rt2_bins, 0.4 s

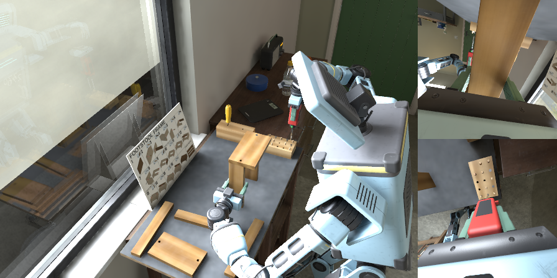R 347 -361 1079, 2 -1 -100, 1 -100 1, 42. L 454 51 970, 1 -100 1, 100 1 0, 64. Base. Camera 37 1062 2078, 37 -69 -62, -89 -45 -4

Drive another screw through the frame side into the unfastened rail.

0 126 128 124 128 128 128 181 128 128 128 128 128 128 130 128 128 128
